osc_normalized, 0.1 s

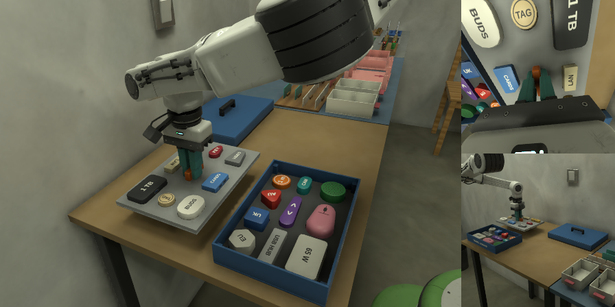R 676 220 86, 0 0 -100, 100 0 0, 14. Base. Camera 313 694 488, 41 -75 -52, -89 -46 -5

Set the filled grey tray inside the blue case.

[-0.147, -0.003, 0.032, 0.000, 0.000, 0.000, 0.85, 0.000, 0.000, 0.000]
